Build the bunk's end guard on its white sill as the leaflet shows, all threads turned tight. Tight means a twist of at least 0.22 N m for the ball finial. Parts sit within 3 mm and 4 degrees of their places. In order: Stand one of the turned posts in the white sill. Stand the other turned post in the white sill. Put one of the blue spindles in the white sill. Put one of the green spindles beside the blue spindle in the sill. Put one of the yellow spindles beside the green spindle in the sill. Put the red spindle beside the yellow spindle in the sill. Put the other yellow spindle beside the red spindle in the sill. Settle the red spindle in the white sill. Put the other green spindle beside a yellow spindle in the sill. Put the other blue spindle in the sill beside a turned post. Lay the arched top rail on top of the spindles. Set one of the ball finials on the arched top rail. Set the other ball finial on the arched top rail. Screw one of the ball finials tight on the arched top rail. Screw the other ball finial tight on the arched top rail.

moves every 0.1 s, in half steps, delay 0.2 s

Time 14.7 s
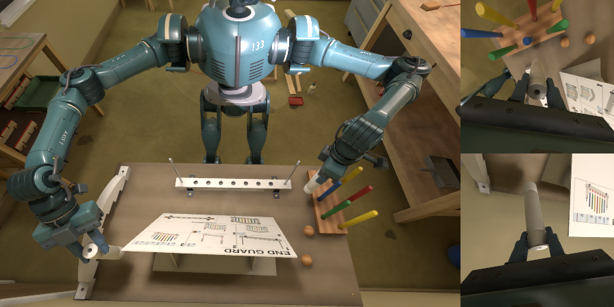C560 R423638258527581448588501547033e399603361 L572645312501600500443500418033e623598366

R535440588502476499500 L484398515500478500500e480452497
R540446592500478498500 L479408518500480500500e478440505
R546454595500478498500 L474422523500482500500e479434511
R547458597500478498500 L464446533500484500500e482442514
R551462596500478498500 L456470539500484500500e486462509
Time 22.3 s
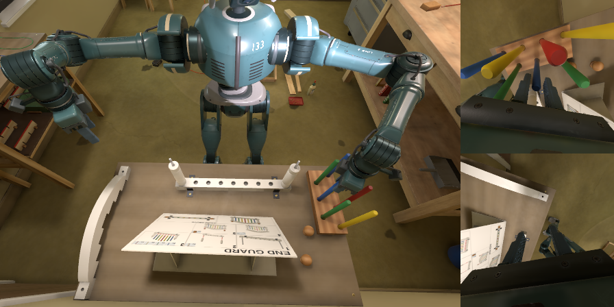C560 R404624334500600500452500588048e377601397 L590662310501600501449501414026e629600373

L500500500500500500474
hold
hold
hold
L500484500
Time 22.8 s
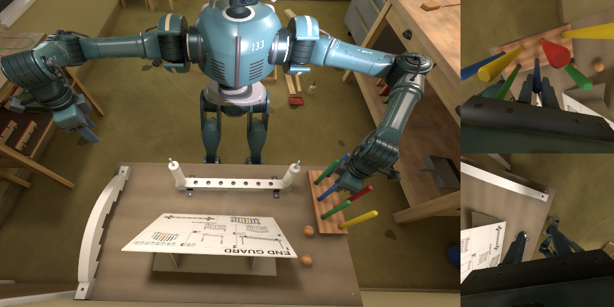C560 R404624334500600500452500588048e377601397 L590663310501600501449501414016e629601373

L500456500
L489436502e496472501
L470432505
L442438509
L415450511
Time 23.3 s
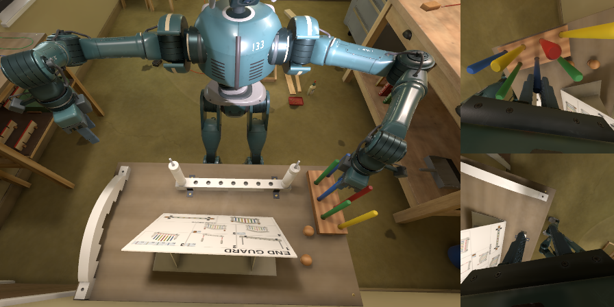C560 R404624334500600500452500588048e377601397 L589656310501600500449501414015e629598373

L398460513
L392466514
L390468515e450468460
L390472515e442466458
L388476515e436468458
